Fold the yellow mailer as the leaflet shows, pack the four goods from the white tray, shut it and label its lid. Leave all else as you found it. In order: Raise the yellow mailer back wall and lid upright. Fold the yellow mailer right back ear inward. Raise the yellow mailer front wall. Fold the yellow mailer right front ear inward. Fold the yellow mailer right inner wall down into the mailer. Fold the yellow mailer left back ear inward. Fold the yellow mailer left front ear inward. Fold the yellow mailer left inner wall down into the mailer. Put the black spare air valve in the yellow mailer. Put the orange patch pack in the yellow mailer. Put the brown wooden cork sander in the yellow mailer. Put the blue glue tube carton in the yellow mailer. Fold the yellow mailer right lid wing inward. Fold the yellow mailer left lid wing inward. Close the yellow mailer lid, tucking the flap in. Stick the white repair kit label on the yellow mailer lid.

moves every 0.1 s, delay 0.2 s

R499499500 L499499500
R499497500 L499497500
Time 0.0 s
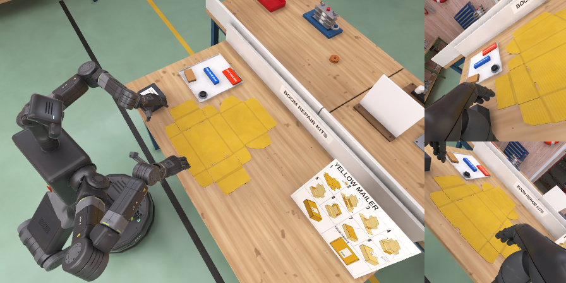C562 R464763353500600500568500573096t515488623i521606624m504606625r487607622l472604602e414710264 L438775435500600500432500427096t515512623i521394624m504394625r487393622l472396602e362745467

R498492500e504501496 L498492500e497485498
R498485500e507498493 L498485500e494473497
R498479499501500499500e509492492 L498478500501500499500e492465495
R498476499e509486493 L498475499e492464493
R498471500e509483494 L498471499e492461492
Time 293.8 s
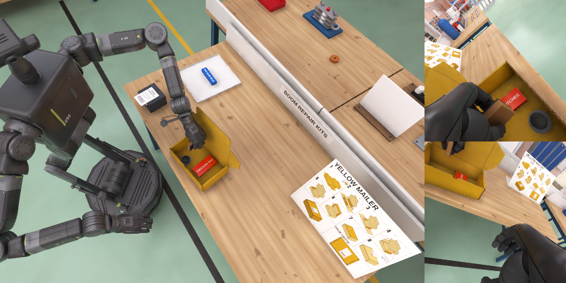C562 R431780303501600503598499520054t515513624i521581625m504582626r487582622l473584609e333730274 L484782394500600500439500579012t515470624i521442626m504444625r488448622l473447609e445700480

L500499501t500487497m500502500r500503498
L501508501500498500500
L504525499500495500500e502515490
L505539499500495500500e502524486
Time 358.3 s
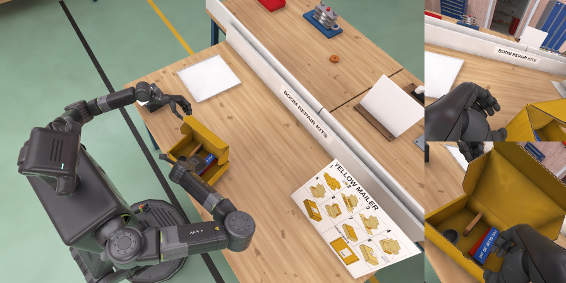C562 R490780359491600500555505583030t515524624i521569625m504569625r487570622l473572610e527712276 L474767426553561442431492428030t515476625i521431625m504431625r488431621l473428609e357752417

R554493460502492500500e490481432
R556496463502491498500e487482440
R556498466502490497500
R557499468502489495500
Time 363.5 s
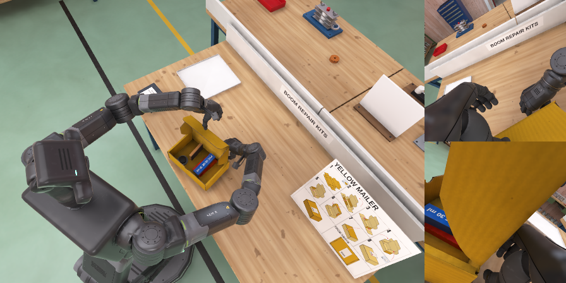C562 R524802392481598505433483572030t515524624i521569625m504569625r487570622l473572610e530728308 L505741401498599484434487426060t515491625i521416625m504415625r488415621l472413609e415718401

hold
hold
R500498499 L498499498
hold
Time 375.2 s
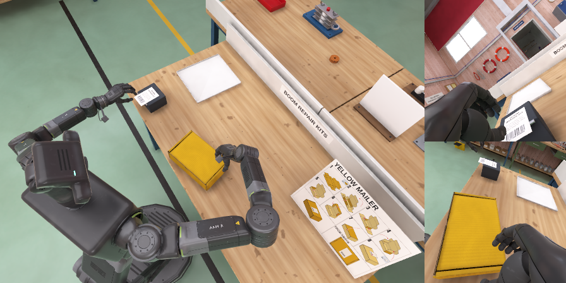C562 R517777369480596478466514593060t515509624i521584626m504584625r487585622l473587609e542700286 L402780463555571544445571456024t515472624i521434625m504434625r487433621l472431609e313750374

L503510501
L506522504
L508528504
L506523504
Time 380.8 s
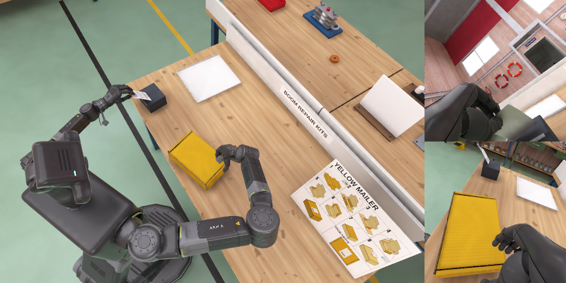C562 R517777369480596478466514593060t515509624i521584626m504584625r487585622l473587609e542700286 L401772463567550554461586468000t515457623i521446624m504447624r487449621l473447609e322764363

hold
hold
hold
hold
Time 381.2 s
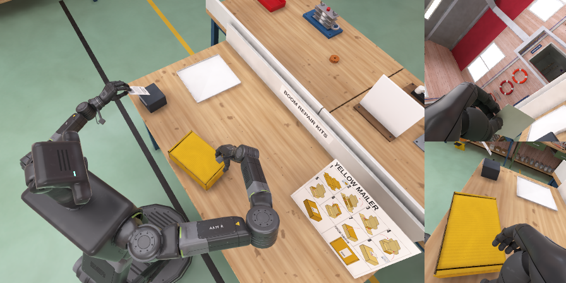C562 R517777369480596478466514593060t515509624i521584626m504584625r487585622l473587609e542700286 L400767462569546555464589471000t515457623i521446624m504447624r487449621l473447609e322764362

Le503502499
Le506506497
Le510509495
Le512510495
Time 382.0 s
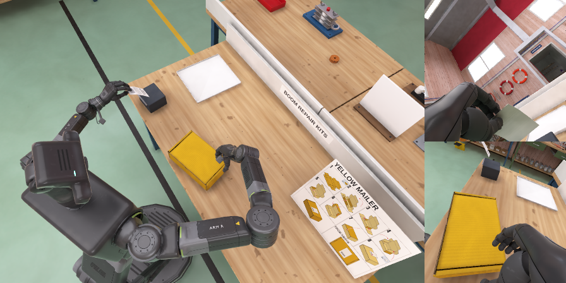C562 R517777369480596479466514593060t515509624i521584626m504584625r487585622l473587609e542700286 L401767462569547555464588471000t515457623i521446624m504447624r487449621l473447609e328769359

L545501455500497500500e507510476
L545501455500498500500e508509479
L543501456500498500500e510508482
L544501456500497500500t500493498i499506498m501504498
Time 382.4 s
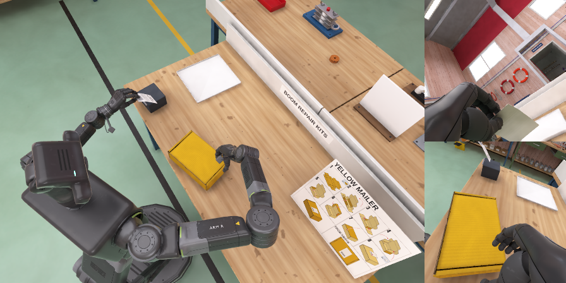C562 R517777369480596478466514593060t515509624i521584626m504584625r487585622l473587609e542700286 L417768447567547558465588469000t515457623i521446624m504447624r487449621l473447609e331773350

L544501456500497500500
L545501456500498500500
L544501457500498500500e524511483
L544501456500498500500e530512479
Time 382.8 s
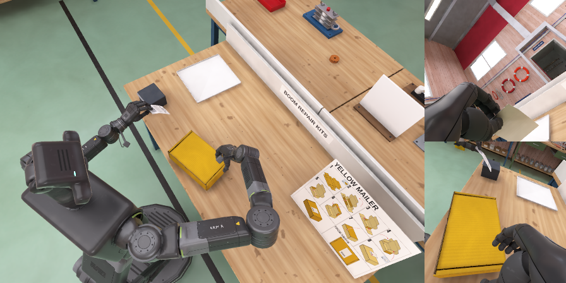C562 R517777369480596479466514593060t515509624i521584626m504584625r487585622l473587609e542700286 L434769430564547561466588468000t515458624i521446624m505447624r487449621l473447609e337777343

L543501457500497500500e531511479
L544501456500497500500e530509484
L544501457500497500500e527506495
L544502457500498500500e525504503
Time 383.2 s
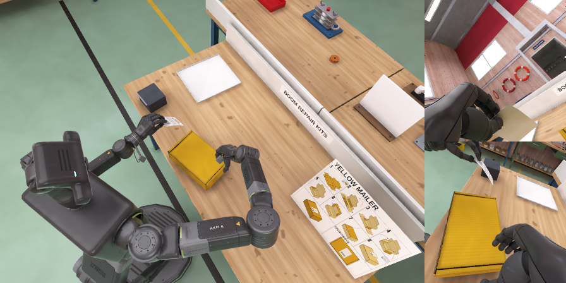C562 R517778369480596479466514593060t515509624i521584626m504584625r487585622l473587609e542700286 L452769413562547563467588466000t515458624i521446625m505447624r487449621l473447609e349782335

L544502457500498500500e527503510
L543501457500497500500e530503513
L543502457499497500500e536502511
L543502457499498500500e541501498
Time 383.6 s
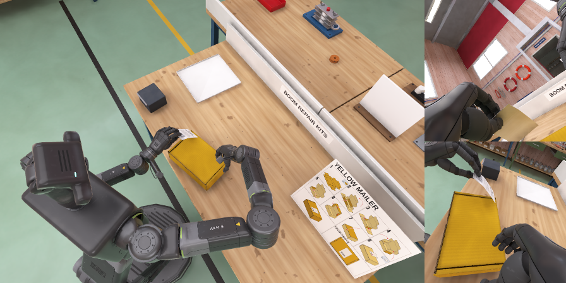C562 R517777369480596479466514593060t515509624i521584626m504584625r487585622l473587609e542700286 L471770396559547566468588465000t515458624i521446625m505447624r487449621l473447609e361783338

L543502457499498500500e544499493
L533500466500498500500e535498497
L515499483
hold
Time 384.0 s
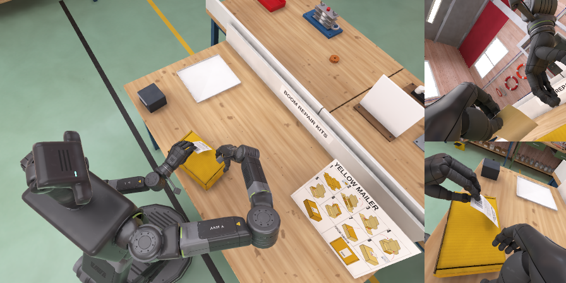C562 R517778369480596479466514593060t515509624i521584626m504584625r487585622l473587609e542700286 L489771379557547568470588463000t515458624i521446625m505447624r487449621l473447609e377783338

hold
hold
hold
L500499500
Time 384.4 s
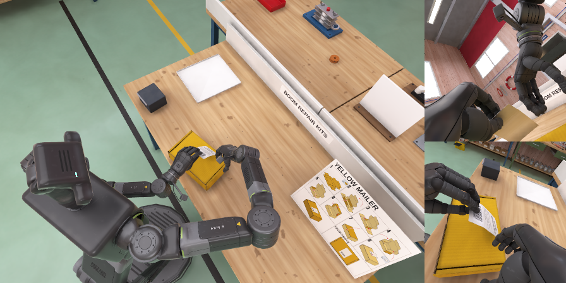C562 R517777369480596479466514593060t515509624i521584626m504584625r487585622l473587609e542700287 L490771377556547568470588464000t515458624i521446625m505447624r487449621l473447609e377783338

L500500501
hold
hold
hold
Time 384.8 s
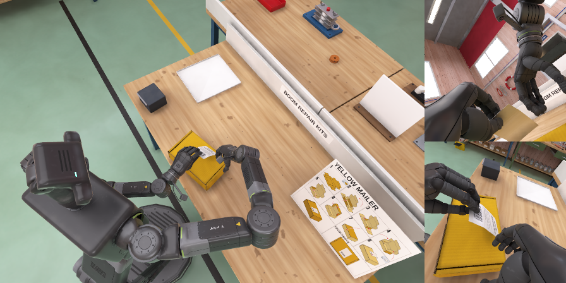C562 R517777369480596479466514593060t515509624i521584626m504584625r487585622l473587609e542700286 L491771377556547568470588464000t515458624i521446625m505447624r487449621l473447609e377783338

hold
L499509499503500504500
L498518498507499507500
L496522496507499507500
L495519495504500505500
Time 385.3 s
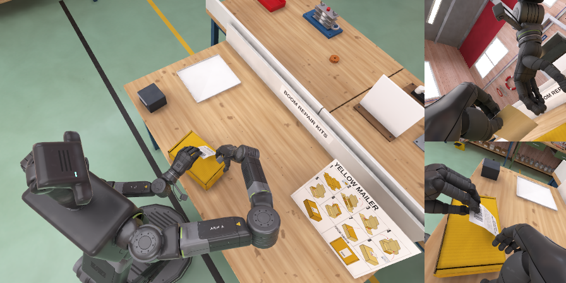C562 R517777369480596479466514593060t515509624i521584626m504584625r487585622l473587609e542700286 L491773377555547569467588466000t515458624i521446625m505447624r487449621l473447609e377783339

L494518494501500502500
L493517493499500500500
L493516493498500498500t501492497m500505497
L493516493498500498500
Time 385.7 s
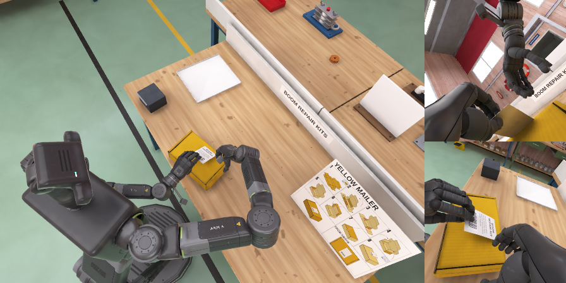C562 R517777369480596479466514593060t515509624i521584626m504584625r487585622l473587609e542700286 L489782375551547572462588470000t515458624i521446625m505447624r487449621l473447609e375783339

L495510496
hold
hold
R487505509
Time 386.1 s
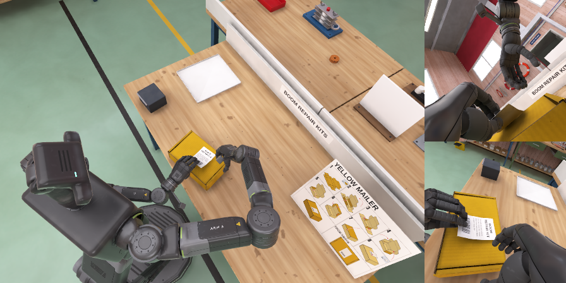C562 R517777369480596479466514593060t515509624i521584626m504584625r487585622l473587609e542700286 L487787373552547571464588468000t516458624i521446625m505448624r487449621l473447609e373783338

R475511518
R467514524499499500500
R469514523e493504531
R474514519e493505527
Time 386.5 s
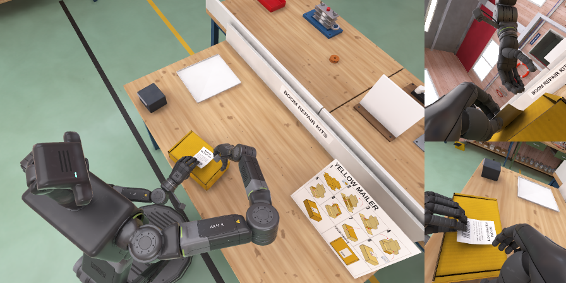C562 R511780373480596478466514593060t515509624i521584626m504584625r487585622l473587609e541701294 L487787373552547571464588468000t516458624i521446625m505448624r487449621l473447609e373783338

R480515513e494505520
R488514507
R493513503
R497511501
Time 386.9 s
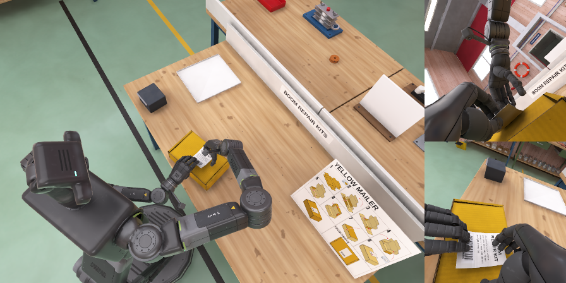C562 R502786380480595477465515593060t515509624i521584626m504584625r487585622l473587609e538703303 L487787373552547571464588468000t516458624i521446625m505448624r487449621l473447609e374783338

R497511500
Rm500502501r500504501
Rm500503501r499506501
Rm500504502r499507502
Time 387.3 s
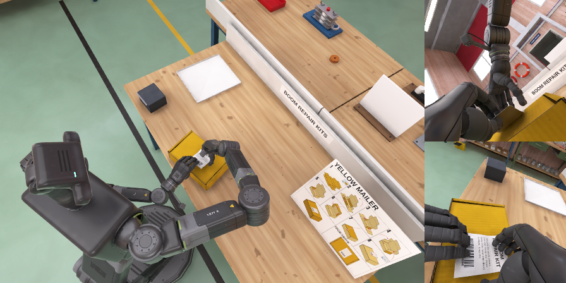C562 R501789381481596480465513593059t515509624i521584626m504582624r488580620l473587609e538704303 L487787373552547571464588468000t516458624i521446624m505447624r487449621l473447609e374783338

Rr498508502
Rm500505502r498507502
Rr498508502 Lt500496499i500503499m500502499
Rm499505502 Lt501500500i500500501m500501500
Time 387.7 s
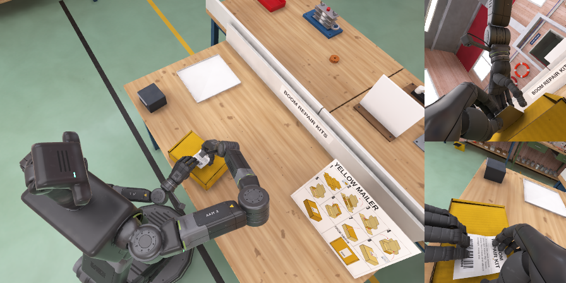C562 R501789381481596481465512593059t515509624i521584626m504582625r488582621l473587609e538704303 L487787373552547571464588468000t516458624i521446624m505447624r487449621l473447609e374783338

Rm499506502r498509501 Lt500501500i500499500m500499500r500499500l500499500
Rr497509501 Lt500501500i500498500m500498500r500498500l500498500
Lt500502500i500497500m500497500r500497500l500497500
Rm500506501r497510501 Lt500503500i500496500m500496500r500496500l500496500
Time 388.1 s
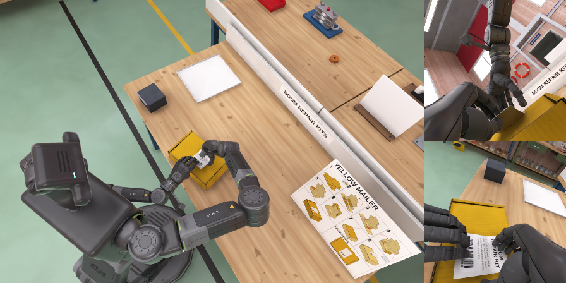C562 R501789381481596481466512593059t515509624i521584626m504583625r488583621l473587609e538704303 L487787373552547571464588468000t516460624i521446625m505447624r487449621l473447609e374783338

Rm500507501 Lt500507500i500496500m500495501r500492500l500494500
Lt500507500i500497500m500495501r500492501l500494500
Rr497511501 Lt499507500i500497501l500493500
Rm500507501 Lt499505500
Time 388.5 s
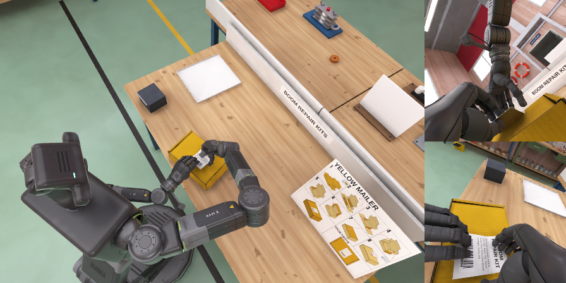C562 R501789381481596481466512593059t515509624i521584626m504583625r488583621l473587609e538704303 L487787373552547571464588469008t516465624i521441625m505442624r487442621l473442609e374783338

hold
Rm500507501r497511501 Lm499499501
L499500501t499500500
Rr497512501 L498500500t498499500
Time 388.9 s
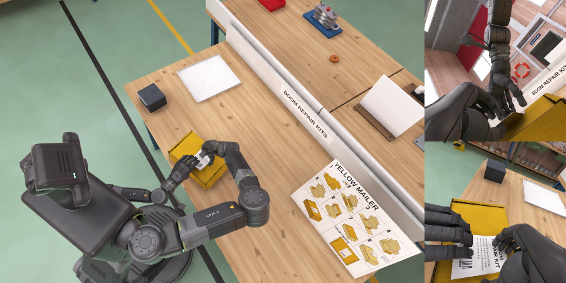C562 R501789381481596481466512593060t515509624i521584626m504584625r488584621l473587609e538704303 L487787373552547571464588469017t516471624i521439626m505439625r487439622l473436609e374783338

L496500498t498498500
L495500496t498498500
L494500495t499497500
Rr497513501 L495500496t500497500
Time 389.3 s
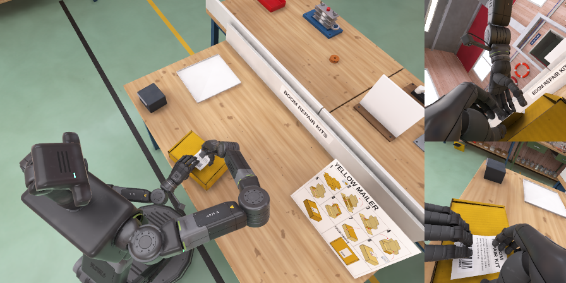C562 R501789381481596481466512593061t515509624i521584626m505586625r487583621l473587609e538704303 L486787372552547571464588468017t515470625i521439626m504438626r487438622l473436609e373783338

R500510498496499501500 L495499496t500498499
Rm499502502 L493498494
Rr498513500 L491498493t501500500
Rm498500502r498514500 L490498491e492501499
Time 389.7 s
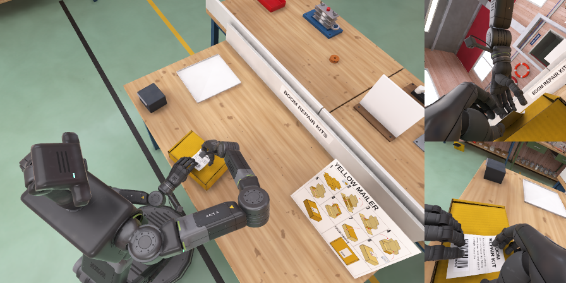C562 R501789381481596481465511593062t515509624i521584626m505588625r487584622l473587609e538705303 L484786369552547571464588469014t514467624i521439626m504438626r487438622l473436609e370783336

Rm498500501 L493498493e494501503
Rm498500501r499512500 L496499497
Rm498499501
hold
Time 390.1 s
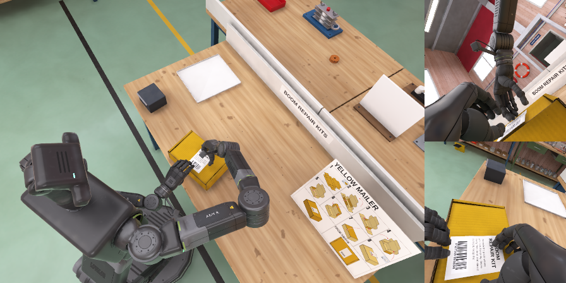C562 R501788381480596481465511593061t515509624i521584626m504587626r487586622l473587609e538705302 L481786365552547571464588468014t515467624i521439626m504438626r487438622l473436609e368784336

Rm498498501
Rr500511500
Rm498497500
Rr500510500 L501500503
Rm498497500r500509500
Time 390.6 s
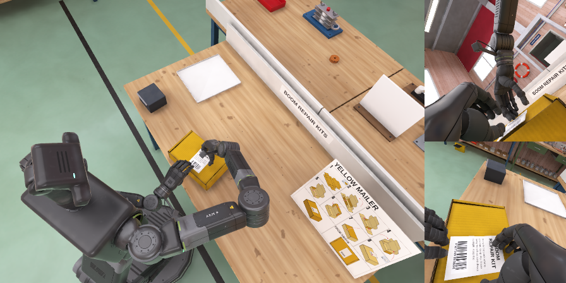C562 R501789381480596481465511593061t515509624i521584626m504587626r487587622l473587609e538705302 L480786365552547571464588468014t515467624i521439626m504438626r487438622l473436609e368784336

Rr499508501 L501500503
Rm499497501
Rr499507501
hold
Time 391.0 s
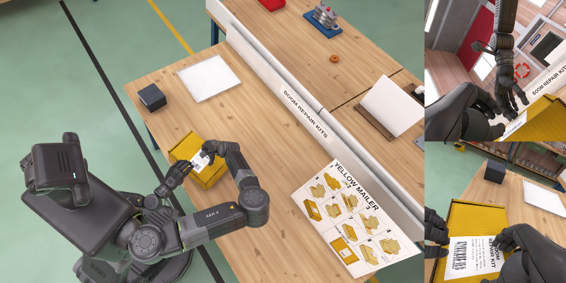C562 R501789381480596481465511593060t515509624i521584626m503585625r488587621l473587609e538705302 L481786366552547571464588468014t515467624i521439626m504438626r487438622l473436609e368784337

R499509497r498507501 L500500503498500500500
R499506497m500498500 L497497509491501505500e495499507
R499502497r498506501 L494493515483502510500e492499508
R499498498 L492491519479503512500e493500504
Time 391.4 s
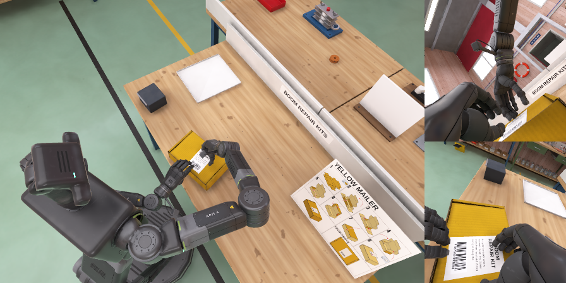C562 R501788381481596481465511593060t515509624i521584626m503584626r488588622l473587609e538705302 L480786367552551569462586465014t515467624i521439626m504438626r487438622l473436609e367784337

R499495499m501501500r499503500 L491492519478503513500e498500501
R499493499r499501500 L492494518479503514500e506500506
R498491498r500497500 L494496517480503515500e514499512
R495493496m500501500r501494500 L495500516481502517500e521498515
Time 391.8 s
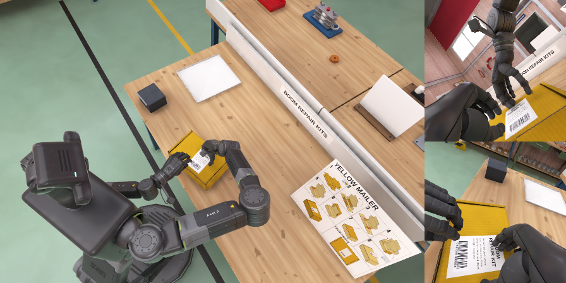C562 R501787380480596478465514593060t515509624i521584626m504583626r486591622l473587609e538703302 L477784373543577548448564444014t515467624i521439626m504438626r487438622l473436609e367784339

R493496493r501495499 L496502516482502518500e525496526
R491499492 L497503516482502518500e528492539
R492501492 L497504515482502518500e527488547
R494503495r500499500 L496505514483501517500e523486544
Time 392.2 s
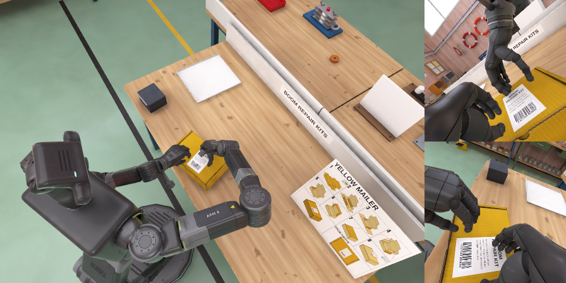C562 R499785378480595478465514592060t515509624i521584626m504584626r487585622l473587609e538701301 L475785379524594525435535433014t515467624i521439626m504439626r487438622l473436609e375782350

R497506498 L496506512486501514500e518486535
R498507499 L497508509491500510500e510490525
R499506500 L498510505495500505500e503494516
R499506500 L498512501497500502500e497497510
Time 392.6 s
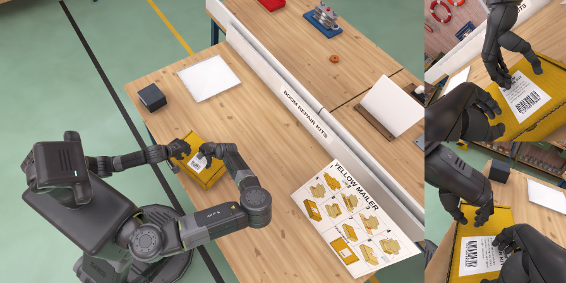C562 R498788377480595477465514592060t515509624i521584626m504584626r487585621l473587609e538702301 L473788383505600506430508429014t515467624i521439626m504439626r487438622l473436609e382777364

R498506499r500501500 L498511500e495498507
L499508500e496499504
R499505498m500501500
Rr500503501
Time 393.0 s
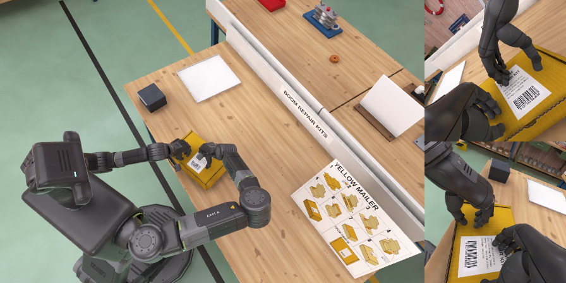C562 R498789377480596479465513593060t515509624i521584626m504584625r488583621l473587609e538703301 L473791383504600503429505429014t515467624i521439626m504439626r487438622l473436609e381776368

Rm500501500r500503501 Lt500501500
Rr500504501
R500504499
R501504501r499504502
R502505502r499505502 Lt501501501m501500500
R503505503m500501501
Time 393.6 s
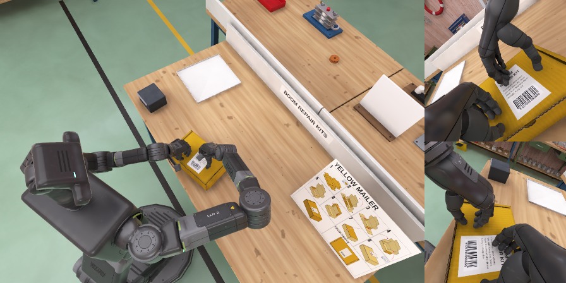C562 R498789377480596479465513593060t515509624i521584626m504584625r488583621l473587609e538703301 L473791383504600503429505429014t515467624i521439626m504439626r487438622l473436609e381776368

R504505503498501500500r498507501
R505505504r497508501
Rr497509501
R503505502m499502500r496509501 Lt501503501m499500500
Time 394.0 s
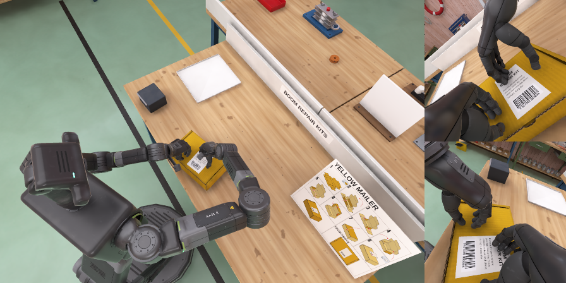C562 R499789378480596479465513593060t515509624i521584626m504584625r489582622l473587609e538704302 L473791383504600503429505429013t515466624i521439626m505439626r487438622l473436609e381776368

Rr496509501
Rr496509501
Rr496509501
R501506499 Lt501503501
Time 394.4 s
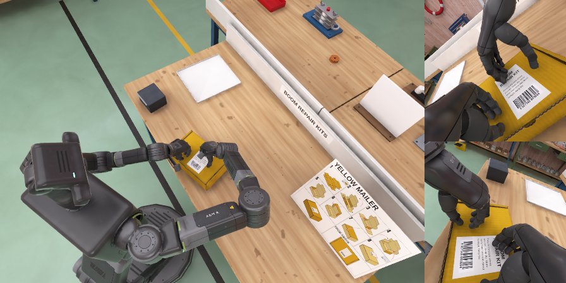C562 R499788379480596480465513593060t515509624i521584626m504585625r488584622l473587609e538704302 L473791383504600503429505429013t515467624i521439626m504439626r487438622l473436609e381776368

R497506494498499500500m500499500
R493506489498498500500 Lt501504501
R490507484497497501500e501496497
R487507483497496501500e501497497
R486507482496495501500r500499501
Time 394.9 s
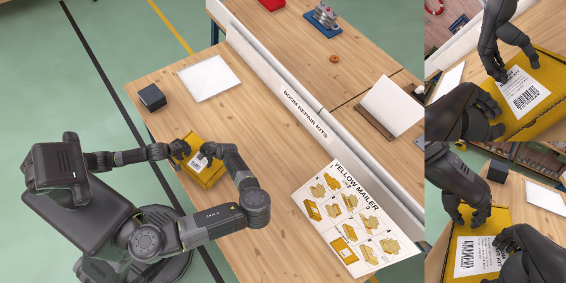C562 R498788377481596481464512593060t515509624i521584626m504585625r484590622l473587609e539702300 L473791383504600503429505429014t515468625i521439626m504439626r487438622l473436609e381776368

R486507482496494501500r501496501
R487507482496493501500r502494501
R487507482496493501500r502492501 Lt501501500
R487507483496492500500r503491500
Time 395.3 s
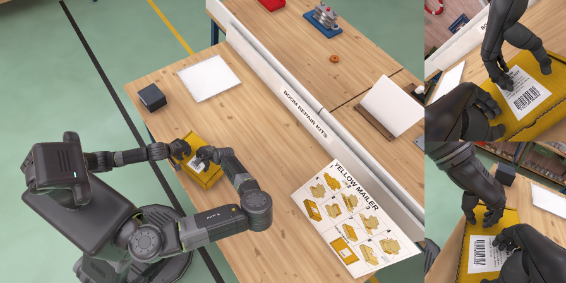C562 R494788372483596480459511590060t515509624i521584626m504584625r483593622l473587609e539702298 L473791383504600503429505429015t515469625i521439626m504439626r487438622l473436609e381776368

R487506483496492500500r503492500
R487506484496491501500r503493500
R489505485497492501500
R492504489497494501500r502498501 Lt501500501
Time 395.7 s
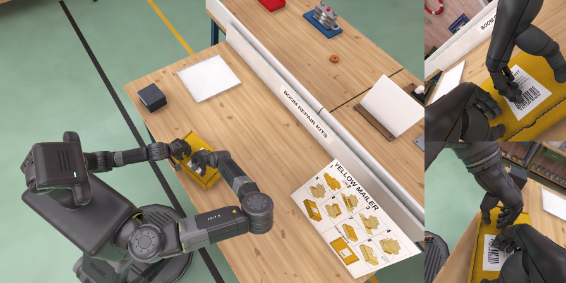C562 R490789366485596478450512586060t515509624i521584626m504584625r487585621l473587609e540702296 L473791383504600503429505429015t515469624i521439626m504439626r487438622l473436609e381776368

R496502493m501501500r501500501
R498497496
R499491498r500502501e500492500
R499484500
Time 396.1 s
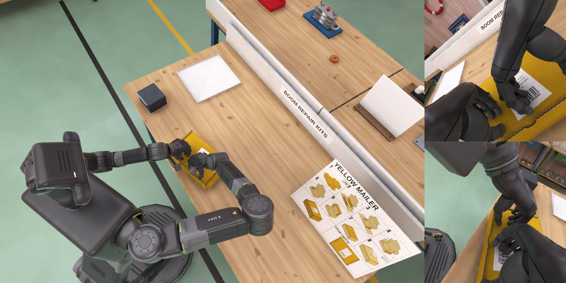C562 R487789363486596476444512582060t515509624i521584626m504584625r489581621l473587609e540703296 L473791383504600503429505429014t515468625i521439626m504439626r487438622l473436609e381776368

R499482501r499502500 Lt501500500
R499487501
hold
Lt501500500
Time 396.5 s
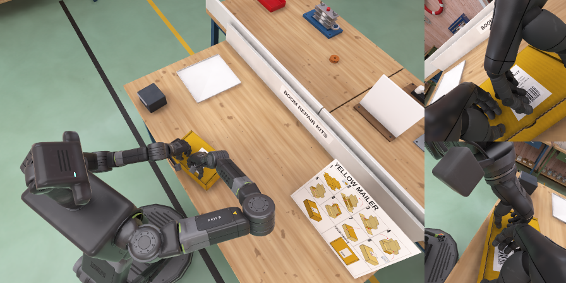C562 R487784362486596474444514582060t515509624i521584626m504585625r488584622l473587609e540699295 L473791383504600503429505429014t515468625i521439626m504439626r487438622l473436609e381776368

hold
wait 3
R499500502
Lt501499500
hold
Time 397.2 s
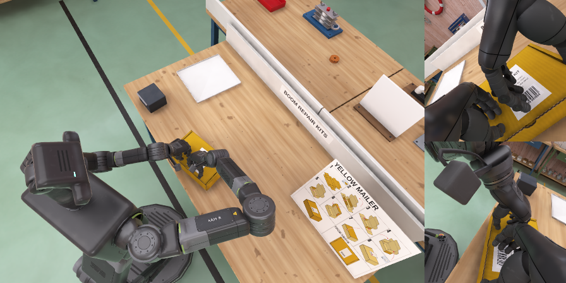C562 R487783362486596474444514582060t515509624i521584626m504585625r488584622l473587609e540699295 L473791383504600503429505429014t515468624i521439626m504439626r487438622l473436609e381776368

hold
R518493489502508497500 L499496501t501502500i500497500m500498500r500497500l500498500
R535486476504516494500 L498486502t501509500i500492500m500492500r500492500l500492500
R545482468506520493500e506492431 L494476508501501500500t500516500i500487500m500487500r500487500l500487500e501494514
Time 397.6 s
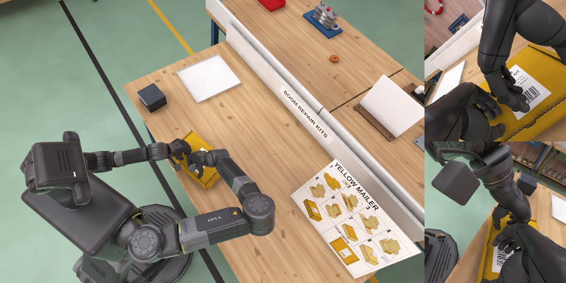C562 R487783362486596474445514582060t515509624i521584626m504585625r488584622l473587609e540699295 L473791383504600503429504429014t515468624i521439626m504439626r487438622l473436609e381776368

R543482467506520493500e501500429 L486473515500503500500t499516500i500485500m500484500r500485500l500487500e494487529
R543482468506520493500e495508429 L476473528500505501500l500490500e483484536
R543482469505520493500 L468473539499506501500e476484534
R544483469505520493500 L464473545499506501500e472484530
